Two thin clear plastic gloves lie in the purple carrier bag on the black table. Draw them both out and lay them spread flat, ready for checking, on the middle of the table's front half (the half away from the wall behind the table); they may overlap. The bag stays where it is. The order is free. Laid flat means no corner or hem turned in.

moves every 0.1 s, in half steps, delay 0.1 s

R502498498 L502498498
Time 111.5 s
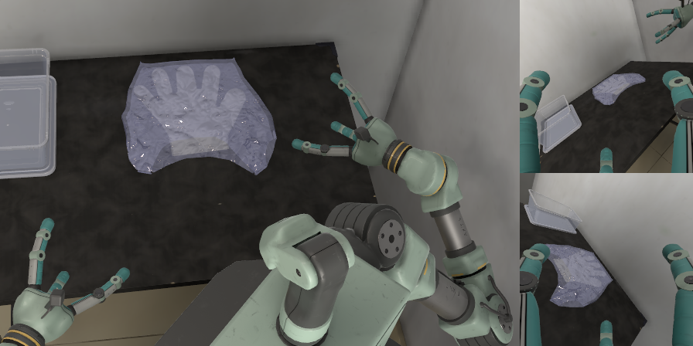C555 R557808496423514563562492578142t500418647i571541647m429541647e626833403 L450803412537510592593488464142t500582647i571459647m429459647e434830296

Lt500492503i496502502m504502502
Lt500463510i487506506m512507506
Lt500431507i466516510m532519510
Lt500408489i448526507m550530507
Lt500421476i458521504m540524504
Lt500453478i475513500
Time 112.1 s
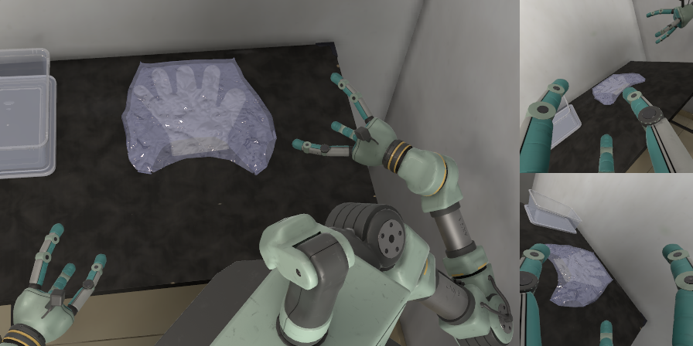C555 R557808496423514563562492578142t500418647i571541647m429541647e627833403 L450803412537510592593488464040t500501651i534477657m464480657e434830296

hold
Lt500494496i493503499m506503500
Rt500501500i499500500m501500500 Lt500495496i494503499m506503499
R498500502499494504500t500509500i492496500m508496500 L502498502
R495506507500486510500t500512500i490494500m510494500 L503502509498498500500
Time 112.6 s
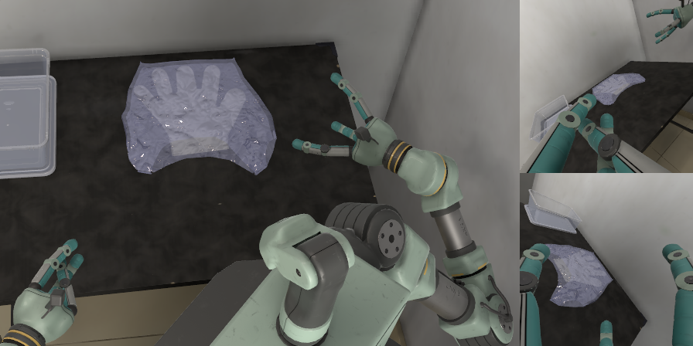C555 R557808496423514563562492578142t500419647i570541647m430541647e627833403 L450803412537510592593488464032t500468632i515487656m483491656e434830296

R492506513501478518500t500511500i491494500m509494500 L505506517m501501500
R491502517502472527500t500508499i491495499m509495499 L506512525494496497500
R491492515502472533500t500506500i491495500m509495500 L508516534494496497500i499500500
R492482511503474539500t500505500i491495500m509495500 L509518540492496497500
R495476507501478543500t500506500i490494500m510494500 L509520542492494497500
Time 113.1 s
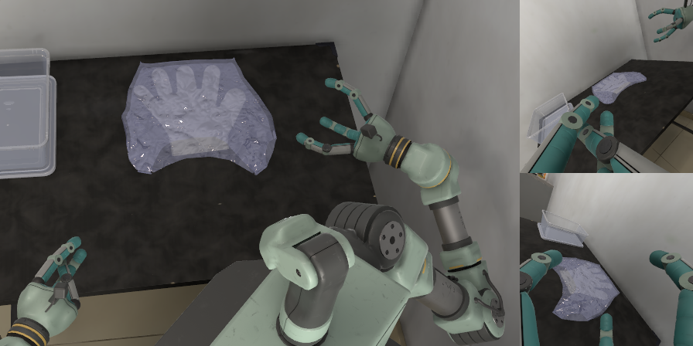C555 R555808499413501550550501587111t500435647i554532647m446532647e622838409 L451806417535512593593486466030t500466630i513487655m485492656e434832301

R497474506496482546500t500507500i490494500m510494500 L511522542492494497500
R499474506488486545500t500508500i490494500m510494500 L511522542492494497500
R499478506480488543500t500508500i490494500m510494500 L511520544492494497500
R499482506475492538500t500508500i490494500m510494500 L511520544490494496500
R497486506470492535500t500508500i490494500m510494500 L511522544491494494500
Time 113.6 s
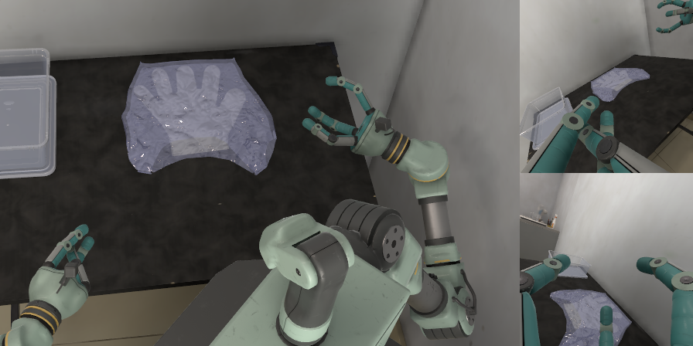C555 R554803500412476540536520591082t500445647i540523647m460523647e612845412 L452811426532516593594482471030t500466630i513487655m485492656e435835310

R495490503466494533500t500508500i489494500m511494500 L511522542491494494500
R495492503462494532500t500511500i489494500m511494500 L509522542492494497500
R494494501460496530500t500512500i489494500m511494500 L509520544492494497500
R493496503460496530500t500512500i489494500m511494500 L511520544492494497500
R493496503461496528500t500512500i495497500m505497500 L511522544490494496500
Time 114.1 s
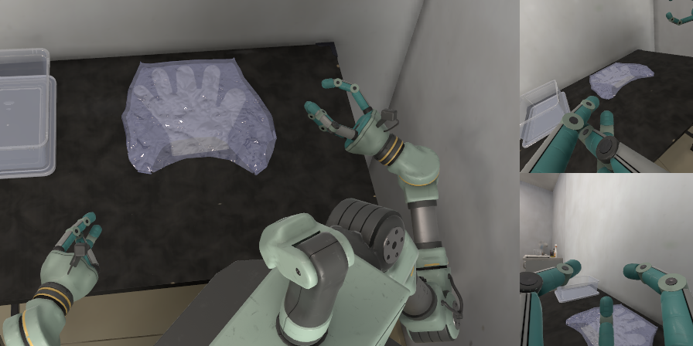C555 R553801502417467544525549583049t500461647i525515647m475515647e608847411 L454816436529521593594477476030t500466630i513487655m485492656e437837320

R493498503461496528500t500512500i495497500m505497500 L511522542490494496500
R494498501461496528500t500513500 L511520544492494497500
R494500501461496528500t500503498i493496497m507496497 L511520544492494497500
R492498501461496528500t500511495i482490491m518490491 L511522544493494495500
R492498501461496528500t500504499i495497498m505497498 L509522542493494495500
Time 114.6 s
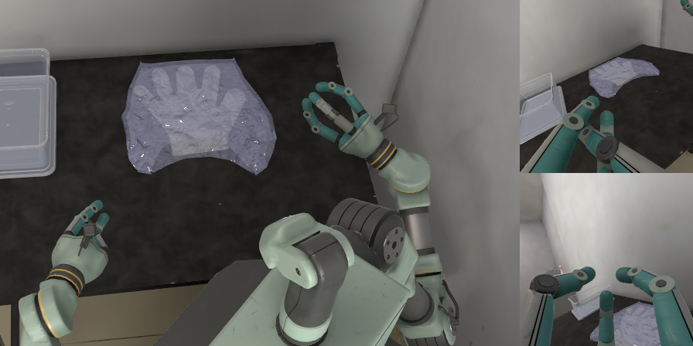C555 R552801503422464551512572568028t500476647i518511647m482511647e607848408 L456820444526525593594474480030t500466630i513487655m485492656e439838328

R492498501460498530500t500513496i489493494m511493494 L509522542490494496500
R492498501460498530500t500517493i485491490m515491490 L511520542490494496500
R490498500460498530500t500498501i505503502m495503502 L511520544492494497500e522506548
R490496500462500530500t500491505i512508506m488508506 L509522544492494497500e524506547
R488496500462502530500t500490505 L511522544492494497500
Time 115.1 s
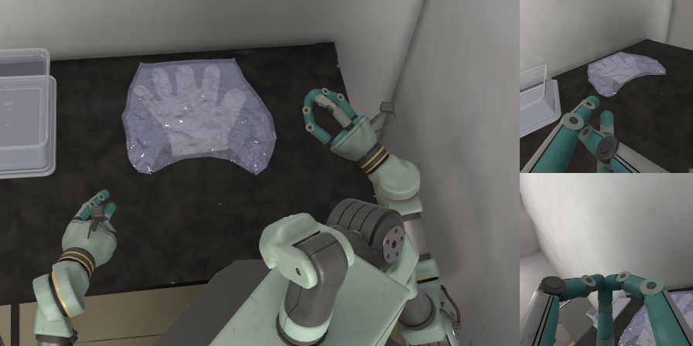C555 R550802504429465560492590543004t500487643i508503641m492503641e608847404 L458826455523530592594469486030t500466630i513487655m485492656e444840339

R484496501462504530500 L511520542492494497500
R479502503467506525500 L510518538492494497500
R477504504475508516500 L505514529494496497500
R473504504484510509500 L505508521496496497500
R473508504487512504500e615394585 L503508517496498497500
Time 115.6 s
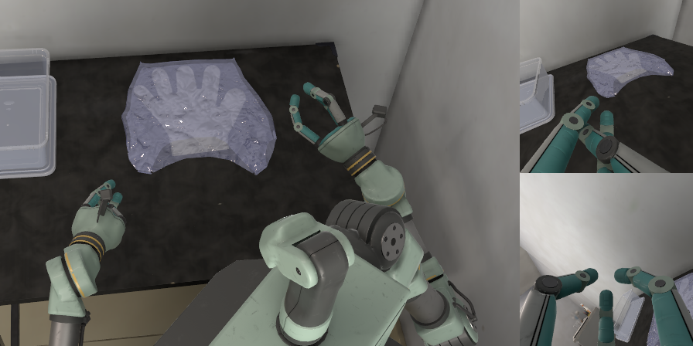C555 R546802506437468571477595522025t500480646i518510646m482510646e620839407 L460831463521534592594467491030t500466630i513487655m485492656e447840346

R473510502487512504500e590404592 L506506515496498497500
R464530510485516495500e557422605 L506510521496496497500
R447554523480520484500 L507514530494496497500
R435578534474520473500 L508518538492494497500
R432592541467516470500 L509520544492494497500
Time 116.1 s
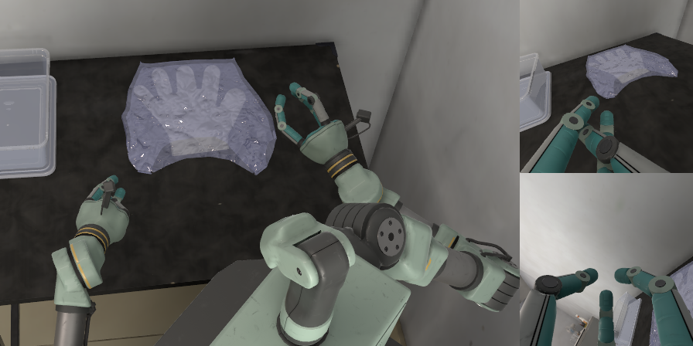C555 R538808509444477580480597514025t500479646i518510646m482510646e631825428 L461833468519537591593464495030t500466630i513487655m485492656e449840351

R434594541461512469500 L509520544492494497500
R439592538458508473500 L511520544492494497500
R441586535458506473500 L511520542492494497500
R444582529456504474500 L511520542490494496500
R449574526456500474500 L511520542490494496500
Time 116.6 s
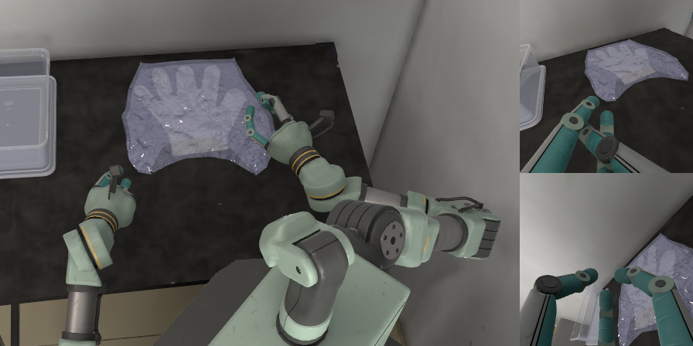C555 R525829517449510586500599488025t500479646i518510646m482510646e622823450 L463838478517542589592462500030t500466630i513487655m485492656e454838360

R452568520456498474500 L509520544492494497500
R457560517458498473500 L509522544492494497500
R461554514458498473500 L509520544492494497500
R468546509458496471500 L511520542492494497500
R475540506458496471500 L511520542492494497500e515476545
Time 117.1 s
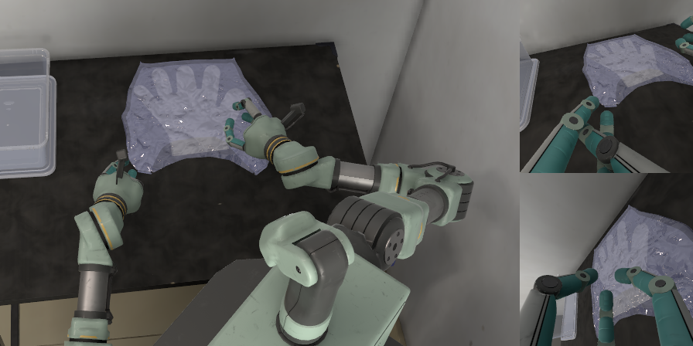C555 R516842522453540579516591463025t500479646i518510646m482510646e613819463 L464843486515546588591460506030t500466630i513487655m485492656e457836367

R482530501460494471500 L511518540493494495500e505470543
R488522498460494471500 L510518538493496495500e497464542
R493514495464494474500 L507514532492496497500e494466535
R497506493470494477500 L506510525e497470530
R499502494478496484500 L504504515e498478522
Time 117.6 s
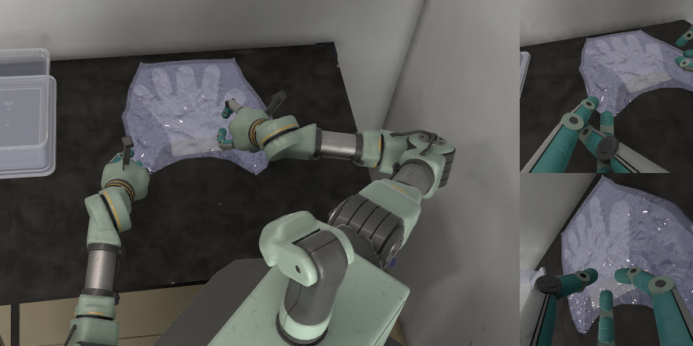C555 R513851522463571560536571439025t500479646i518510646m482510646e604810477 L466848496513551585590457512030t500466630i513487655m485492656e458829376

L503502507498498500500e500488512
hold
hold
hold
hold
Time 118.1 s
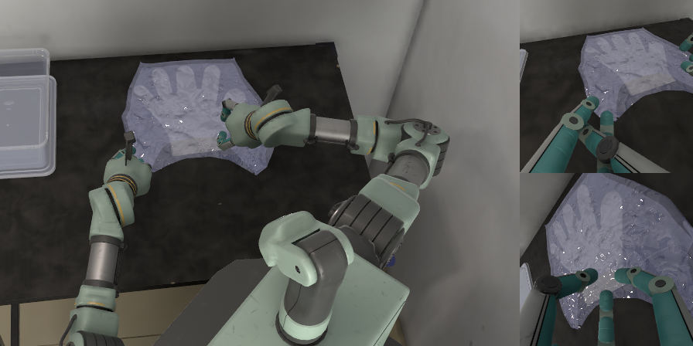C555 R513851521466577554541564435025t500479646i518510646m482510646e602808479 L466849497512552585589457513030t500466630i513487655m485492656e458828377

hold
hold
R501494494 L501494496
L501494494
hold
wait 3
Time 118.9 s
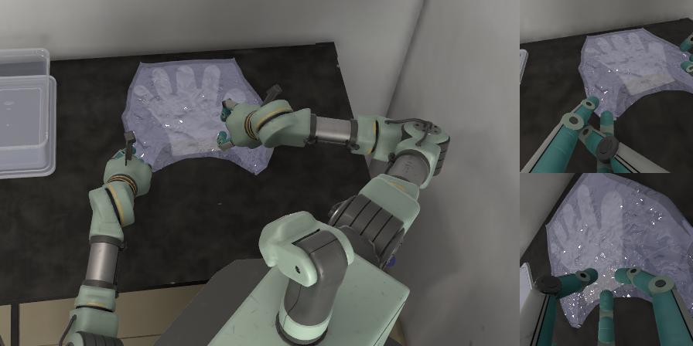C555 R513851521466577554540564435025t500479646i518510646m482510646e602808479 L466848497512552585590457513030t500466630i513487655m485492656e458828377

R502510500506500503500
R501526506509500506500
R498544510515500509500
R498552514517498509500
R499550508513498508500
R500544502
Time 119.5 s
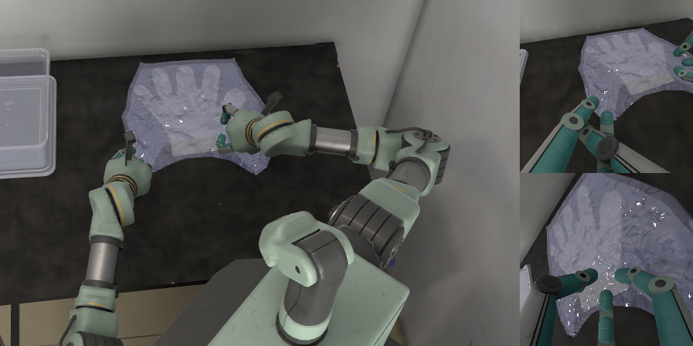C555 R512858523463571560538570440025t500479646i518510646m482510646e604814475 L466848497512552585590457513030t500466630i513487655m485492656e458828377

R500532498504500503500
R501522496t500498500i502501500m498501500
R501510496504494501500e503508492
R499502496504486503500t500495500i504502500m496502500e511494496
R499498494506480503500i505503501m495503501
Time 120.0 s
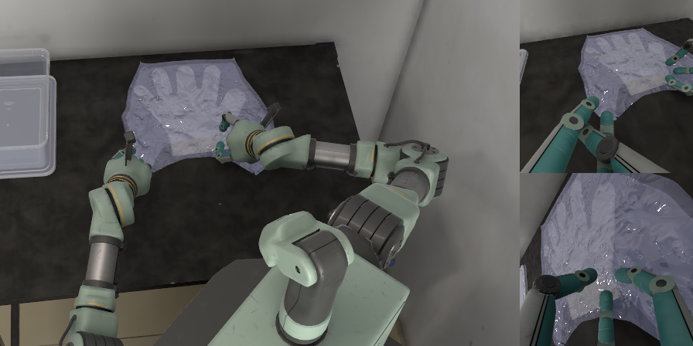C555 R512864524460569561538573443027t500478646i519510646m482510646e604817472 L466848497512552585590457513030t500466630i513487655m485492656e458828377

R497496491507476505500t500496500i506504501m494505501
R498494489507476507500t500495500i508506501m492506501
R498494489509476508500i508506501m492507501
R498494489507478507500t500494501i510508501m489508501 L500496498
R496496489507480507500t500496500i509507500m491508500
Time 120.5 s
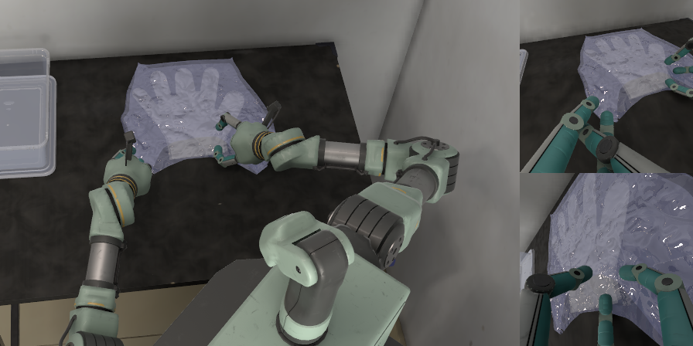C555 R511863522448564557543577453043t500471646i526514646m474514646e609812472 L466848497512552585590457513030t500466630i513487655m485492656e458828377

R496496489507482507500t500493500i511509500m489509500
R496496489507484507500t500496500
R498496489507486507500t500493500i511509500m489509500
R498496489507488507500t500494500i510509500m490509500
R498498489507490507500t500493500i511510500m489510500
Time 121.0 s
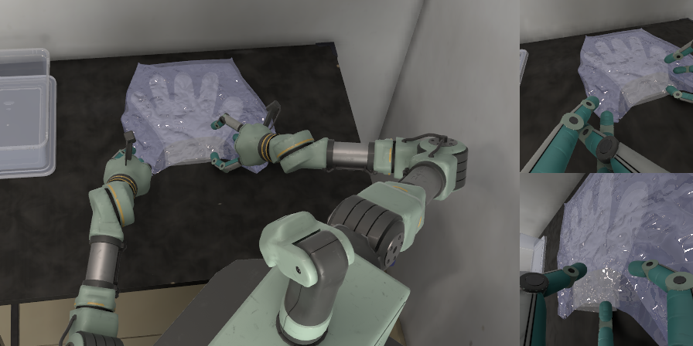C555 R510862521439558553544581462065t500462647i537520646m463520646e612810472 L466848497512552585590457513030t500466630i513487655m485492656e458828377

R498498487505490507500t500494500i509509500m491509500
R498498487505492507500t500494500i510509500m490509500
R500496490505492507500t500495500m492509500
R499486492t500497500
R501476494i504506501m497506501
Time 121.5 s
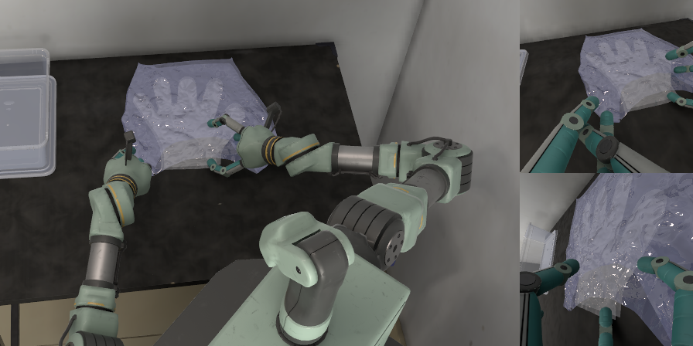C555 R509861519432553551542585468085t500453647i546526646m454526646e614810470 L466848497512552585590457513030t500466630i513487655m485492656e458828377

R501466496i502505501m499505501 L500500498502500500500
R499460496498500500500t500504500i498500501m502499501 L500502500e498496502
R491470490489496496500t500512500i491493500m509493500 L502508502504500499500e495494503
R484482485477494492500t500512500i491492500m509492500 L501512504e497492506
R479492482467492488500t500512500i491492500m509493500 L501516506504500499500e501494506
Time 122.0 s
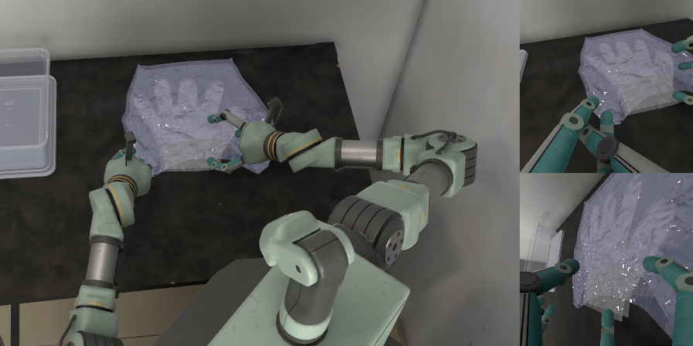C555 R508855518432554549543584466080t500460647i544527647m456527647e614803474 L467849498512551585590457513030t500466630i513487655m485492656e457827377

R479496480462492487500t500513500i490493500m510493500 L501518508506498499500e505498507
R481498481462492487500t500513500i490494500m510493500 L502520511
R483500481460492487500t500511500i489494500m510494500 L502518511506498499500
R481498479462492487500i489494500m510494500 L503518509506500499500
R479498478462492487500i489494500m511494500 L503516507
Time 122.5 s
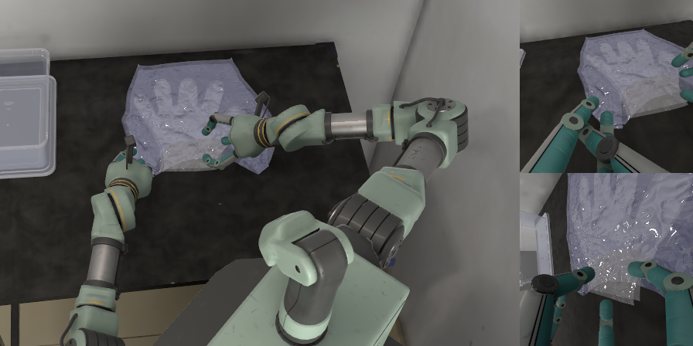C555 R504856514435570529552569449045t500478647i530517647m470517647e607792483 L467854500512548587589456512030t500466630i513487655m485492656e459827378

R477498478462492487500i489494500m511494500 L501514504504500501500
R477500478462492487500t500504499i496498499m504498499 L501508504
R485498483471494491500t500512495i487492494m513493494 L502504502502500500500
R490496486t500502499i497498499m503498499
R497496491494498499500t500507496i489493495m512493495
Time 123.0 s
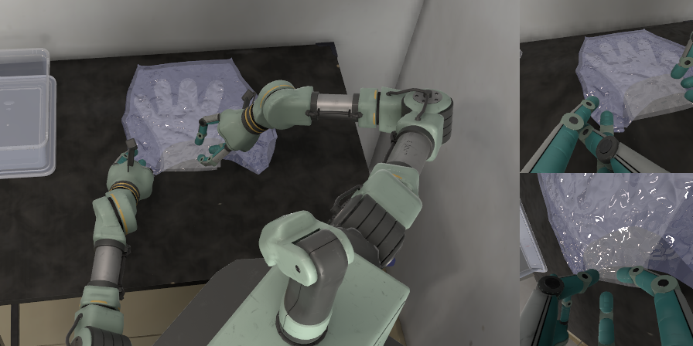C555 R500857510440580507559550437018t500486644i516509644m484510644e601793486 L467857502512546588589456511030t500466630i513487655m485492656e460828379

Rt500493503i503502503m497501503
hold
Rt500493503 L501496496
R499504492500498502500t500495501i504502501m496503501 L503502492500498500500
R499514484499492504500 L506510489500494500500
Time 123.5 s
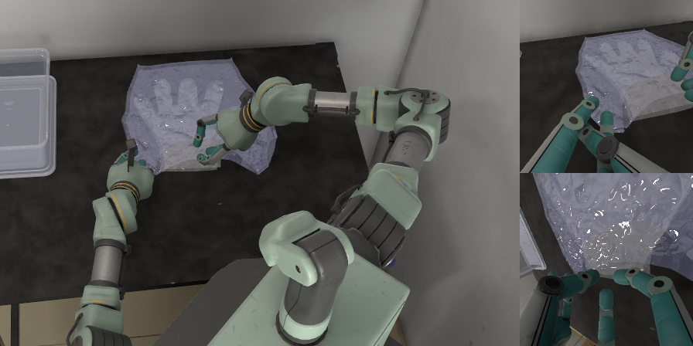C555 R500857510440580506560549436023t500481647i517510646m483510646e601794486 L467857502512546588589456511030t500466630i513487655m485492656e460828379

R498522477499490504500i502501500 L508518487
R499522482 L506520491
R500520490 L503520494
R501518496 L500518498500498500500
R500514498 L500512498
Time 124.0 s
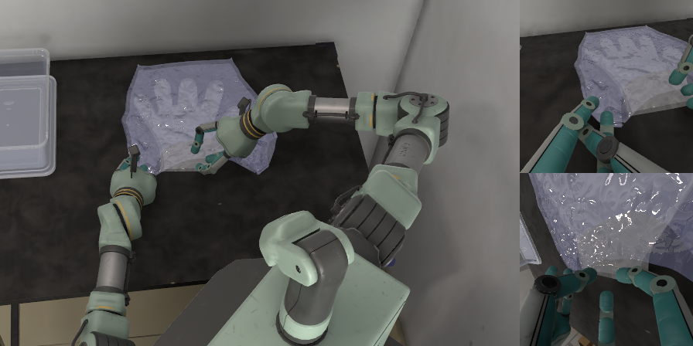C555 R499861507439579502562550439028t500478647i519511646m481511646e601796485 L468861501510546588589456513030t500466630i513487655m485492656e463830378

hold
hold
R501500496 Lm498499500
Lm497498500
Ri502502502 Lm496498501
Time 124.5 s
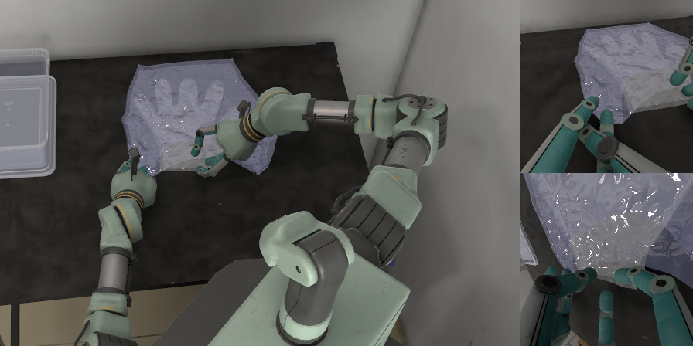C555 R500863507439579503562550439027t500478647i518510646m481511646e601797485 L468862501509546588589456514028t500466630i513487655m487494654e463830378

Lm496497501
R499498494500498500500i503503502 Lm495497502
R498498489
R497498481500496500500i504504502 Lm495497502
R496498473500496500500 Lm494497501
R496500463500494500500i504505502 Lm494496501
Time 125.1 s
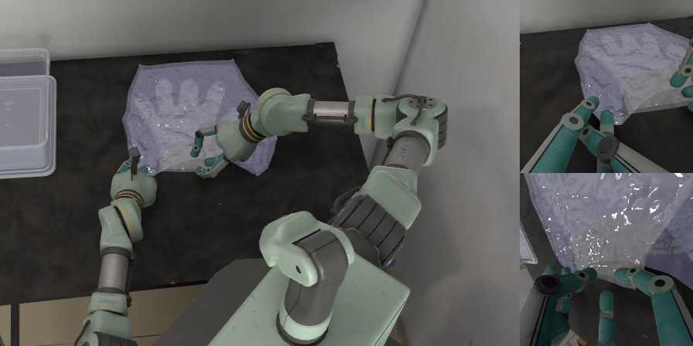C555 R499863505439579502562550440027t500478647i518509646m481511646e601797485 L468862501509546588589456514028t500466630i513487655m487493655e463830378

R496500455500492500500 Lm492495501
R493500448500490500500i504505501
R491500444500488500500i505505501
R490500441500488500500 Lm490494501
R490500439500488500500i504505502 Lm489494501
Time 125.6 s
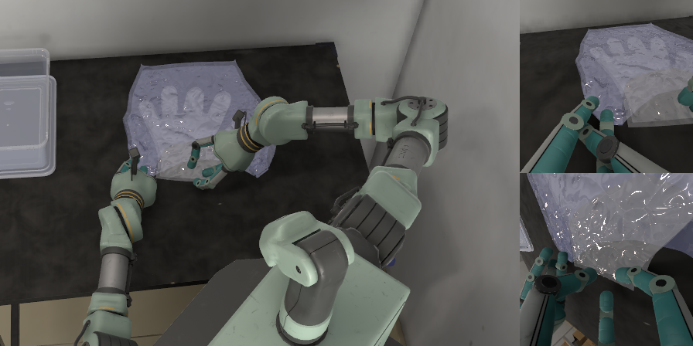C555 R498863497439579498566550444028t500478647i519510646m481511646e601798485 L468862501509546588589456514028t500466630i513487655m487494655e463830378

R488502439498488500500 Lm489493501
R486502441498488500500i503505502 Lm488493501
R484502440498488500500 Lm487493501
R484500440500488500500 Lm487492500
R486500441500488500500i504506502 Lm485491500
